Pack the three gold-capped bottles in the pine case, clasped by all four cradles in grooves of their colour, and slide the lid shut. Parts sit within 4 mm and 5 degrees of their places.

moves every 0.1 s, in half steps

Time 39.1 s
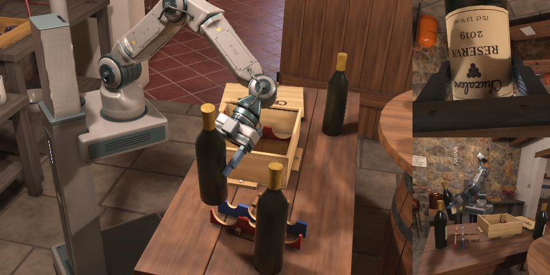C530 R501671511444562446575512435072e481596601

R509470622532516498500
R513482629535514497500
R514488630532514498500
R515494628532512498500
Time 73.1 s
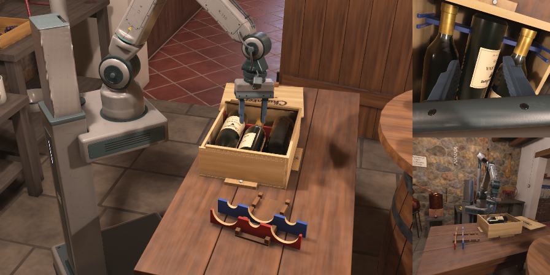C530 R532684587498600491401497487053e469577630

R484512419504460502500
R481514417504460502494
R475516414502458501500
R473520415503458499493
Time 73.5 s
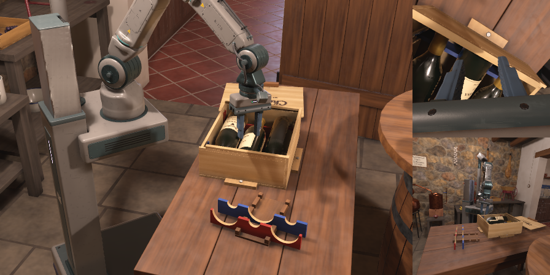C530 R528687570499600493408496460041e470580620

R468522415503458499500e490514439
R464524415503460499500
R460526418501460498500
R458528422502460496500
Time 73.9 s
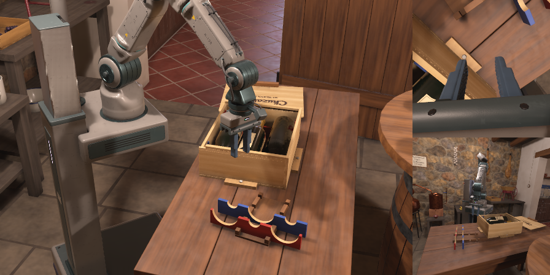C530 R521691553502600495423498436034e468583608

R457532425502458496500
R456536427500458496497
R458540435497460496500
R464542447497464496500
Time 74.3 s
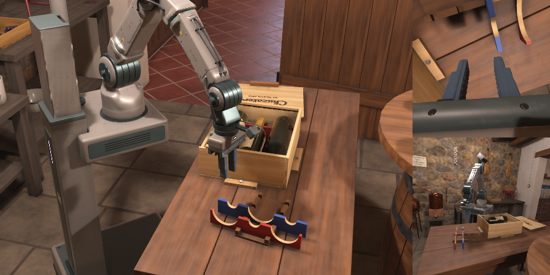C530 R512699539506600496445500417031e464587596

R477538466499472497500
R488530483499480497500
R496518494498488499500
hold
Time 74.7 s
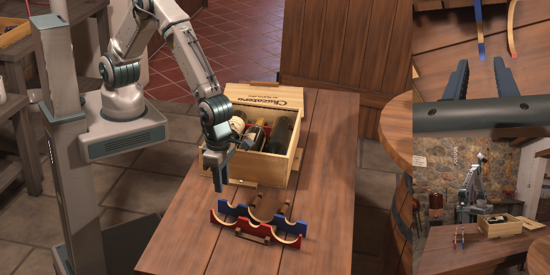C530 R509705534508600496458500409031e463591590

R500500500
hold
hold
R500516500
R503536499
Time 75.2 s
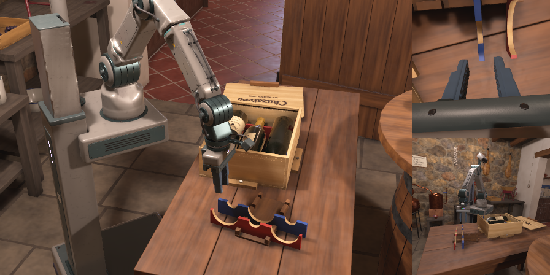C530 R509706534508600496459500409031e463591590

R503552499
R503556499
R500554500501502498500
R500550500
